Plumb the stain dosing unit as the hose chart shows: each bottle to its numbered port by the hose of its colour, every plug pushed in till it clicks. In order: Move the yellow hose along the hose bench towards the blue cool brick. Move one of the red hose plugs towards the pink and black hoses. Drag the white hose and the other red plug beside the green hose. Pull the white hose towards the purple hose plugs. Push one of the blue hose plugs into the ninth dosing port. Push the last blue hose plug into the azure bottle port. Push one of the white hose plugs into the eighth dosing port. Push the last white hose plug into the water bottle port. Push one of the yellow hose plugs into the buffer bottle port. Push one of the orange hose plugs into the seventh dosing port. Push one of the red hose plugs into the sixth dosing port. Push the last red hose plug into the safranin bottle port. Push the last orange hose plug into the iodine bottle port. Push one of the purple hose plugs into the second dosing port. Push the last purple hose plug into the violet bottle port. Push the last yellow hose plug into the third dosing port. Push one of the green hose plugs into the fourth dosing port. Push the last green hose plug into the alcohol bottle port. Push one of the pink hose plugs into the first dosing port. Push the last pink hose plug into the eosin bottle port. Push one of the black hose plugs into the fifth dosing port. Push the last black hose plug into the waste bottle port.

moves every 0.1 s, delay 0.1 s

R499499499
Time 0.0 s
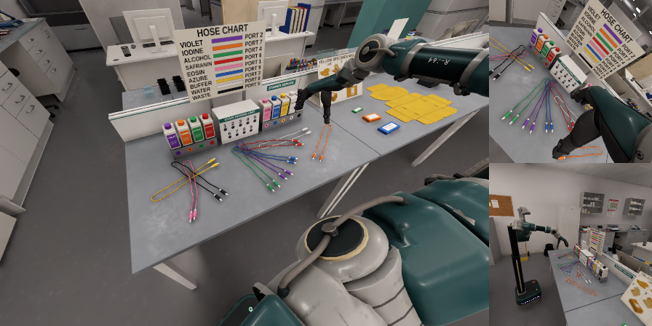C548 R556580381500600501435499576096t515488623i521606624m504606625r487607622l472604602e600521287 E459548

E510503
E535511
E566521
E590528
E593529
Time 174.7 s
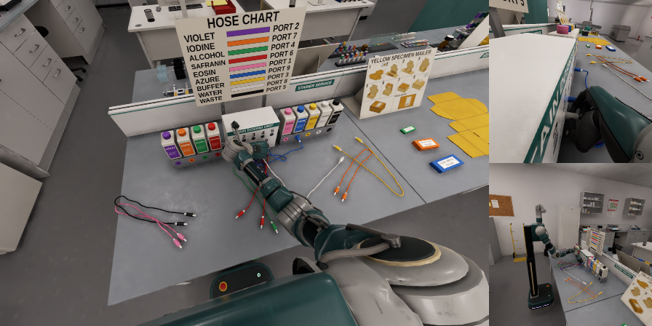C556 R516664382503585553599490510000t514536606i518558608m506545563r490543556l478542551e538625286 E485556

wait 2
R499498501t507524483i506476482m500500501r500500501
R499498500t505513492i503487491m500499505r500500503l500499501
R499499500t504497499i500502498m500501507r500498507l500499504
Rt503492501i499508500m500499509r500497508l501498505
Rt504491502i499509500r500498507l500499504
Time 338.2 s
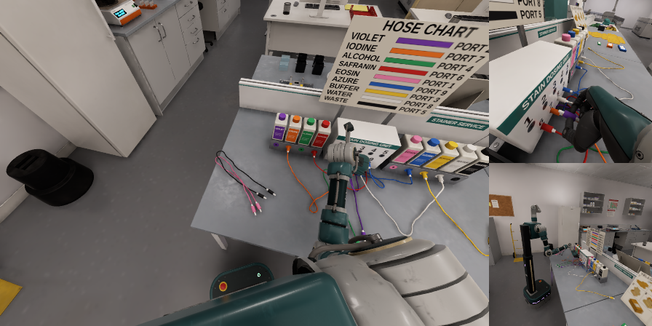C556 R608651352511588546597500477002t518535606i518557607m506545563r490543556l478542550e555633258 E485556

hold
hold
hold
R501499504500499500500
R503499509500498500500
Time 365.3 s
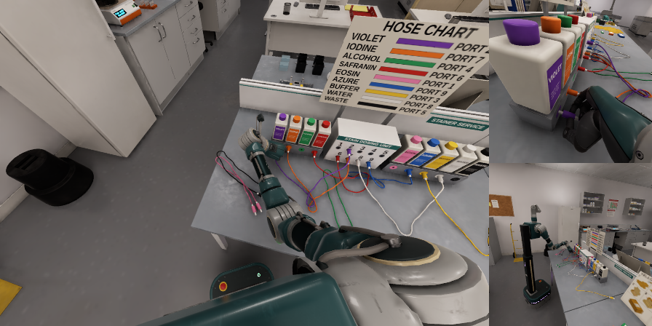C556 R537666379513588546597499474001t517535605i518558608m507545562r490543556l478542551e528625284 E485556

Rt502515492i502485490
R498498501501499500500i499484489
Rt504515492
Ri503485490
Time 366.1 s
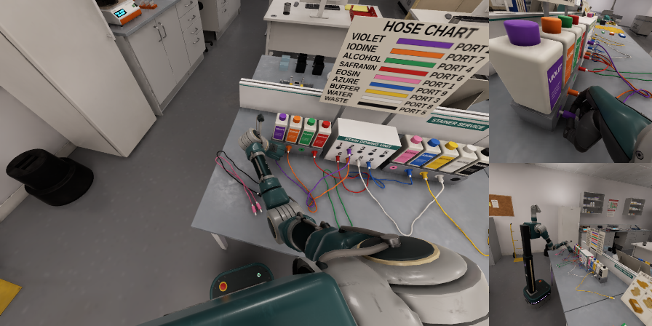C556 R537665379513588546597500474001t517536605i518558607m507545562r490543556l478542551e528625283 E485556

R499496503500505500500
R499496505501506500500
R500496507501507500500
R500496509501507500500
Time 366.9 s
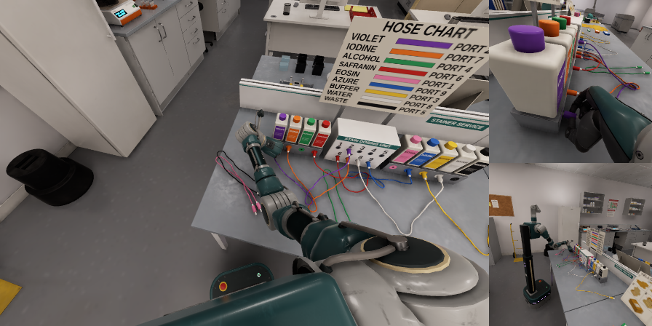C556 R537665382520588543591499459000t514537605i518559608m507545562r490543556l478542551e524620292 E485556

R502498509
R503497508
R504496508
R504496507
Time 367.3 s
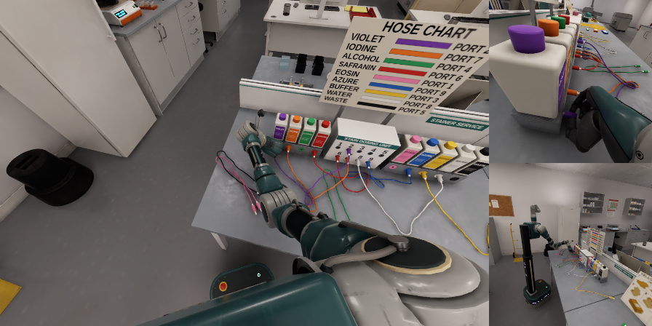C556 R537665383520588543591500458000t513537605i518559608m507545562r490543556l478542551e524620293 E485556

R504497504
R502497500503499499500
R501498498506498498500t509526481i507473479
R500498498
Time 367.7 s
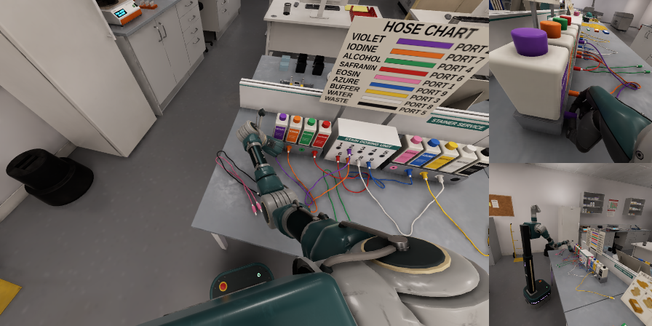C556 R538665382520587544591500459000t513537605i518559608m507545562r490543556l478542551e524620291 E485556

hold
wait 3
Rt508524483i506475481m500500501r500500501l500500501
R500498499t506512493i503487491m500499505r500498503l501498502
Rt504497499i500502498m500498510r500497505l501498504
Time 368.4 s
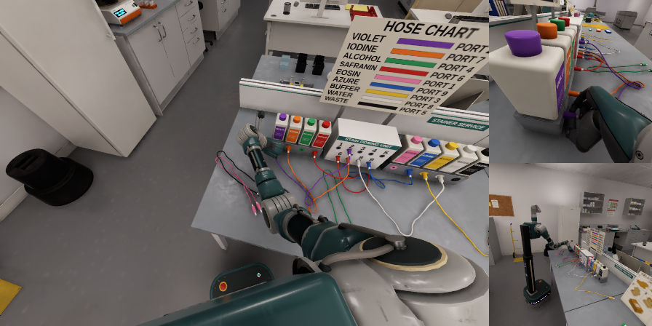C556 R538665382521585548592500460000t513537606i518559608m507545563r490543556l478542551e525622289 E485556

R499499499t504491502i499507500m500500508r500498509l501498507
Rt504490502i499509500m500500503r500499507
R499498498t502492501m500500502
R498491496t501498500i500502500m500499503r500500502l500500502
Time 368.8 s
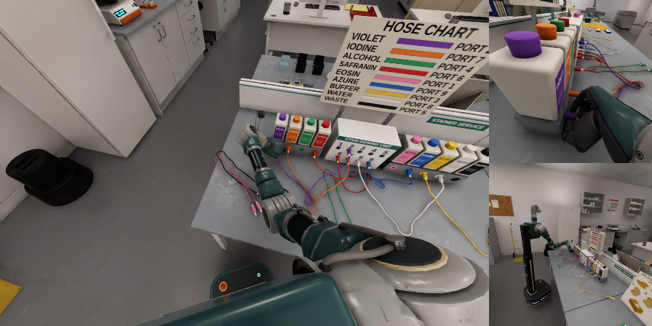C556 R538664382521585548592500460010t517529607i518564608m507544571r490540564l479539558e525622289 E485556

R498484494t500501499
R496475489i500499500
R496469483
R494462477e503507489
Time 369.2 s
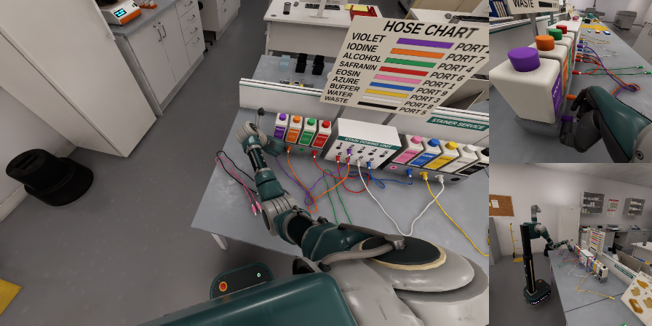C556 R537659380521585548592500460012t518527606i517567608m507543574r490540566l479539560e525623287 E485556

R494460475
R495464477
R496471481
R497483488
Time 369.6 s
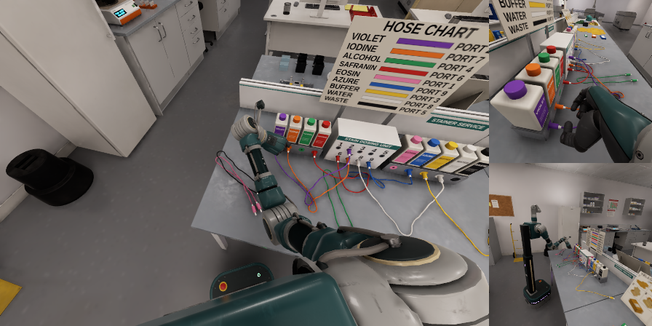C556 R535644371520585548592501460012t518528606i517566608m507543574r490540566l479539560e525626282 E485556

hold
hold
hold
hold
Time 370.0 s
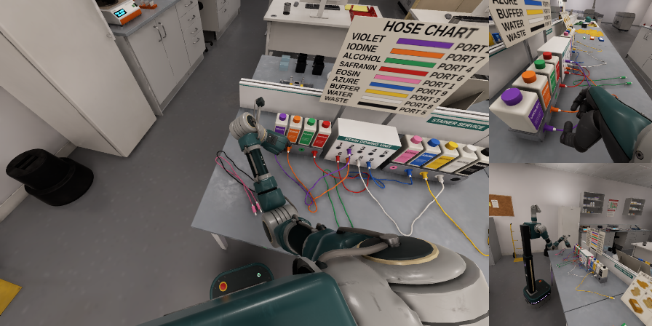C556 R534639369521585548592500460012t518528606i517566608m507543574r490540566l479539560e525626281 E485556

B498497500
B495491500
B492484500
B489477500
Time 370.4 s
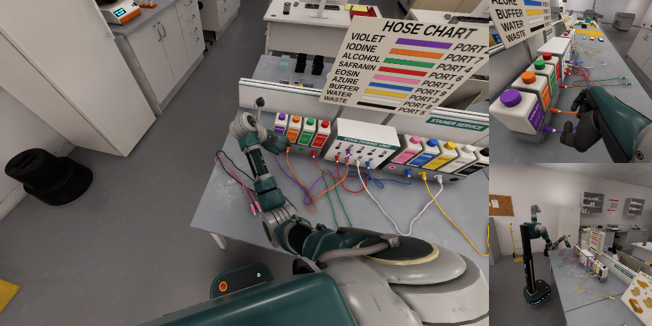C556 R535639368521585548592500460012t518528606i517566608m507543574r490540566l479539560e525626281 E485556

B485471499
B482465499
B479460499
B477455500
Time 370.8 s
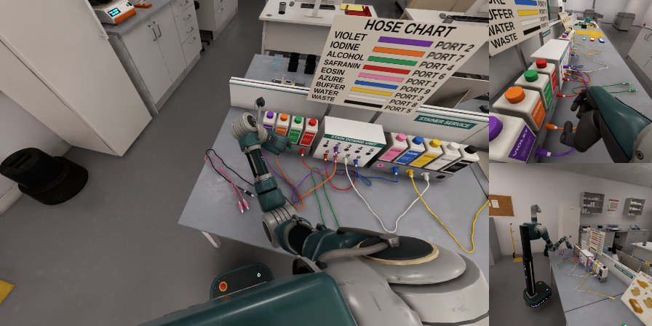C556 R535639368521585548592500460012t518528606i517566608m507543574r490540566l479539560e523626282 E485556

B475451500
B473447500
B471445499
B470442499
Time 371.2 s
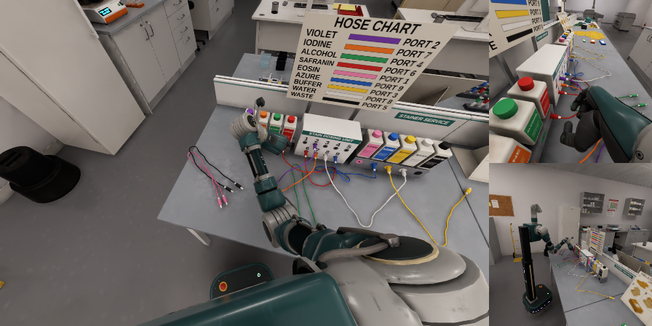C556 R535639368521585548592500460012t518528606i517566608m507543574r490540566l479539560e522626282 E485556

B470441499
R499499499 B469440500
B469440500
B469440500
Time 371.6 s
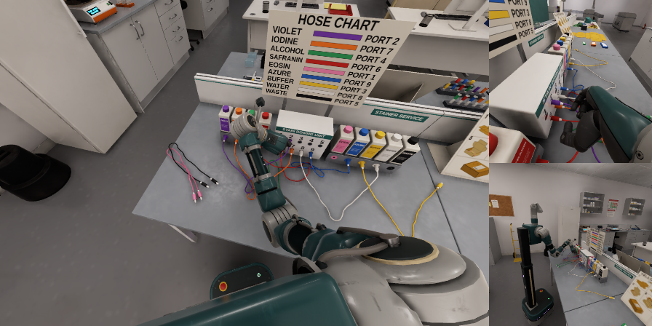C556 R534639369521585548592500460012t518528606i517566608m507543574r490540566l479539560e522626282 E485556

B470442499
B471444499
B473448499
B475451500
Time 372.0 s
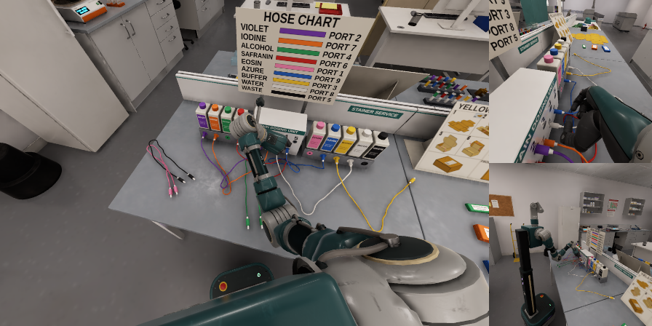C556 R534639369521585548592500460012t518528606i517566608m507543574r490540566l479539560e522626282 E485556

B477456500
B480460500
B482466499
B485471499
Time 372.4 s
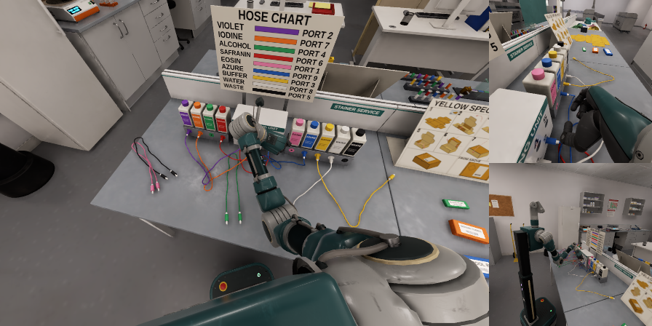C556 R534639369521585548592500460012t518528606i517566608m507543574r490540566l479539560e522626282 E485556

B488477500
B492484500
B496491500
hold
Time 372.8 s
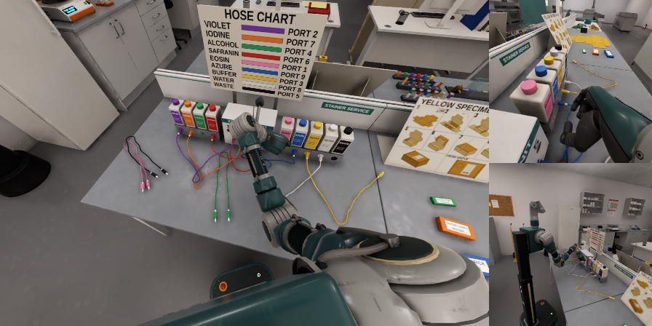C556 R533639369521585548592500460012t518528606i517566608m507543574r490540566l479539560e523626282 E485556

hold
hold
hold
hold
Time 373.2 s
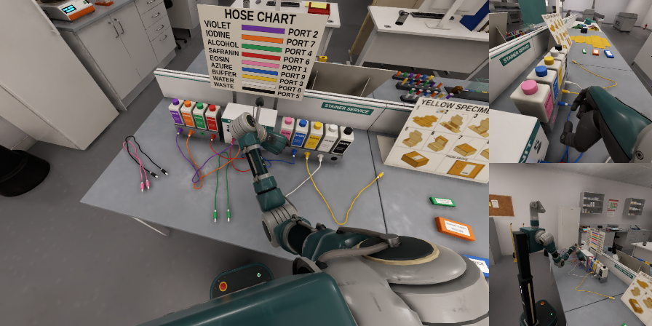C556 R534639369521585548592500460012t518528606i517566608m507543574r490540566l479539560e525626281 E485556

R520503494500502500500
R540506489500504500500
R555508485499505501500
R558508484499505501500
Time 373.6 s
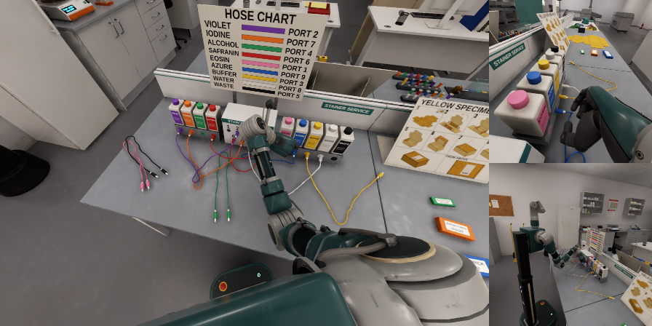C556 R545641366522585547590500457012t518528606i517566608m507543574r490540566l479539560e529628279 E485556

R558508484499506501500e531506488
R558508484499507500500e531504489
R558508484499507500500e529502490
R558508483499507500500e527501490
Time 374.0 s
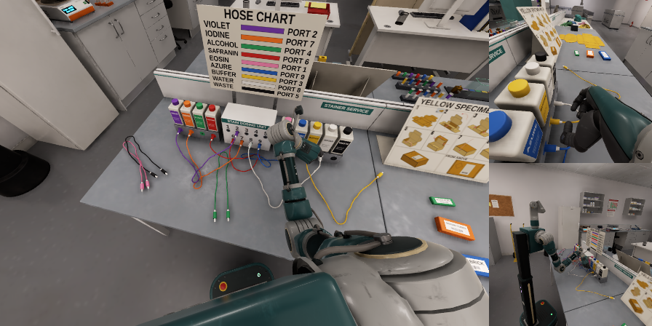C556 R568645360525586544586501449012t518528606i517566608m507543574r490540566l479539560e541630274 E485556

R558508484499507501500e526500491
R559508484499507501500e526499493
R559508484499507501500e526498494
R558507484499507500500e525497495
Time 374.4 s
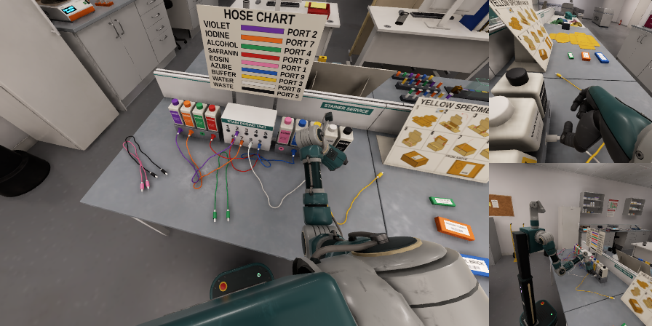C556 R593648354527587540581501441012t518528606i517566608m507543574r490540566l479539560e551630270 E485556

R558507484499507500500e525495496
R558508484499507501500e524494497
R558509484499507501500e524492499
R558509484499506501500e524491500
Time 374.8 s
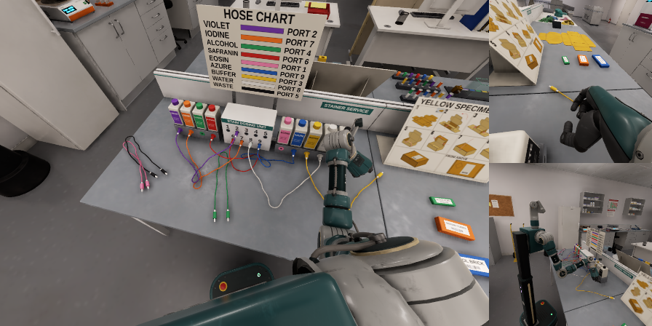C556 R616652347530588536575502434012t518528606i517566608m507543574r490540566l479539560e561629268 E485556

R557510484500506500500e524490501
R554511485500505500500e523490502
R542515488500504500500e518492502
R528516491500503500500
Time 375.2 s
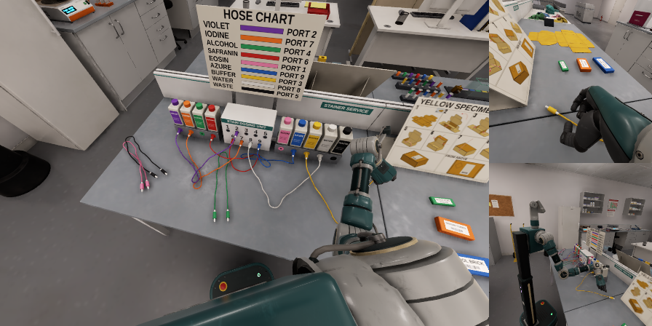C556 R639657342532589533570502428012t518528606i517566608m507543574r490540566l479539560e570625268 E485556

R513511494
hold
hold
hold
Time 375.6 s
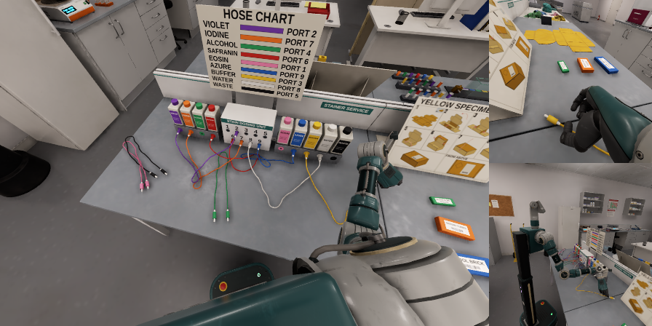C556 R645660340532589532568502427012t518528606i517566608m507543574r490540566l479539560e573624268 E485556

R499500499
hold
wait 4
R498499499
hold
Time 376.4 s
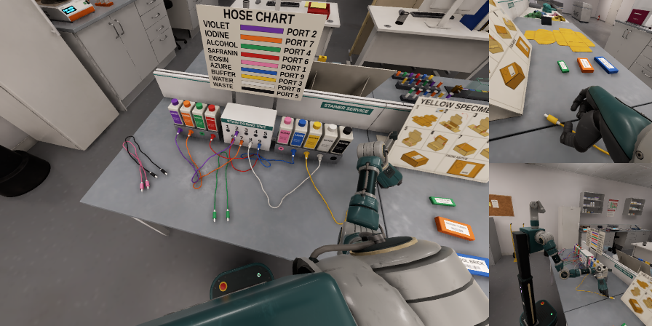C556 R645661340532589532568502427012t518528606i517566608m507543574r490540566l479539560e573624268 E485556

hold
hold
R508509509500503500500
R516519518499505500500
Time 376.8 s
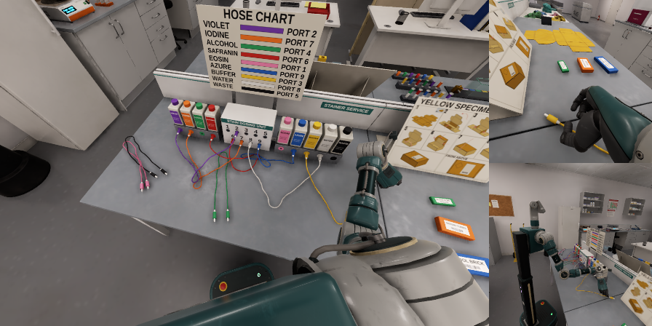C556 R644661340532589532568502427012t518528606i517566608m507543574r490540566l479539560e573624268 E485556

R516523518499504500500
R510521510500503500500
R503518503
R500514500
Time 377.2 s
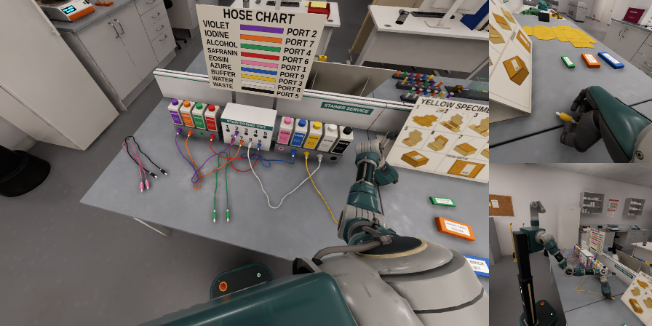C556 R650669346534589530564501423012t518528606i517566608m507543574r490540566l479539560e574618279 E485556

R499508498
R499503499
hold
Rt499500500
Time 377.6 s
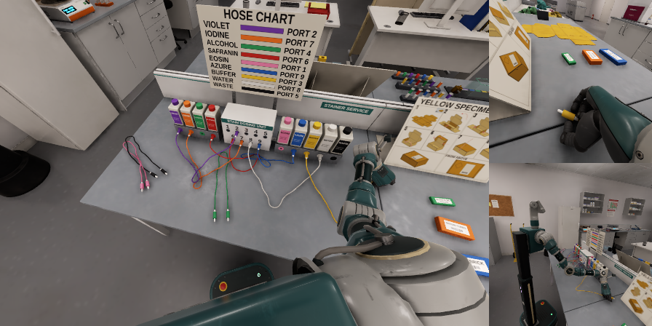C556 R651673347534589530563501423012t518528606i518566607m507543574r490540566l479539560e575618281 E485556

hold
hold
Rt499504500i500496501
Rt500504500
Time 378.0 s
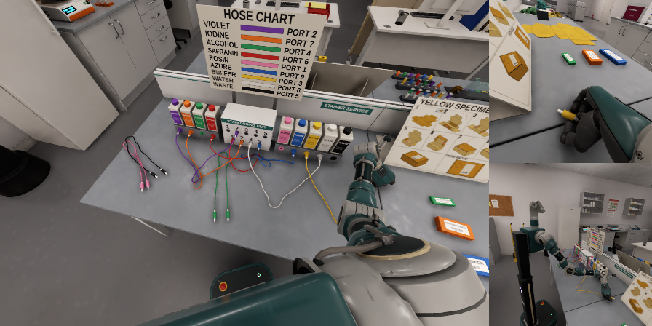C556 R651673347534589530563501423011t518528606i518566607m507543574r490540566l479539560e575617281 E485556

hold
Rt500503501i500496501
Ri501496501
Ri501496501
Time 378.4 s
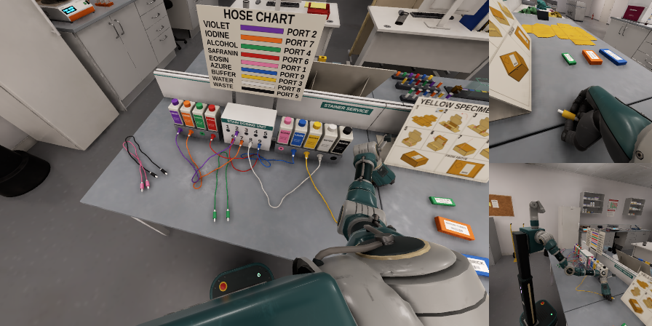C556 R651673347534589530563501423006t518532606i518562607m507543574r490540566l479539560e575617281 E485556

Ri500500501
Rt500504497i500495497m500500499r500500499l500500499
Rt501510494i502490494m500500497r500500497l501500497
Rt502516491i503484491
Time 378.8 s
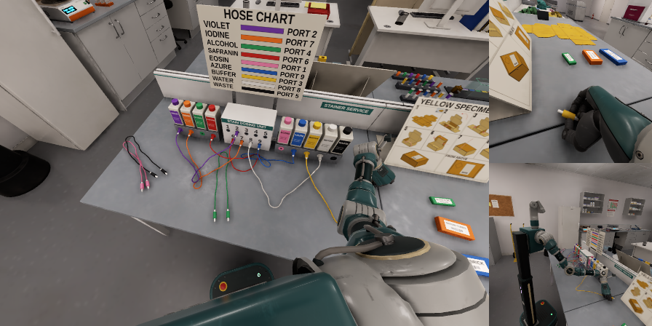C556 R651673347534589530563502423003t518533606i518559607m507543574r490540566l478539560e575617281 E485556

R498499498m500500497r500500497l501501497
R499494498m500500497r500500497l501501497
R499487498m500500497
R499479498t501511495i502489494m500500497r500500497l500500498
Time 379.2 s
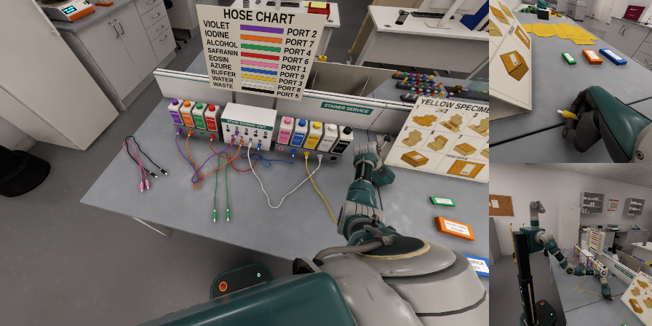C556 R650673346534589530563502423000t518535605i519557607m507543570r490540562l479540556e574618281 E485556

R499473498t500506497i501493497m500500497l500500498
R499470499i500494497m500500497r500501497l500500498
R499475499t501506497m500500497r500501497l500501498
R499487499m500500497
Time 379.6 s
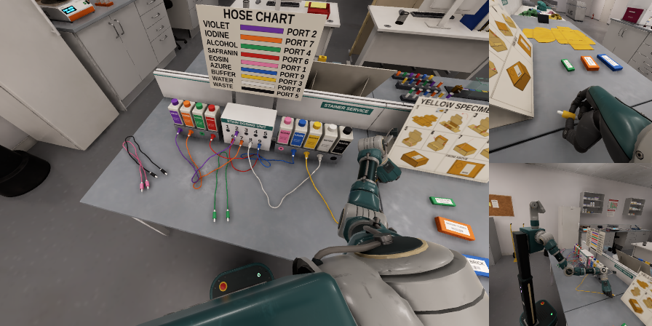C556 R650663346534589530564502423001t517535606i519558607m507543566r490540559l479540553e575618279 E485556

hold
Rm500501499r500501499l500501499
hold
hold
R477495496499497501500m500501499r499501499
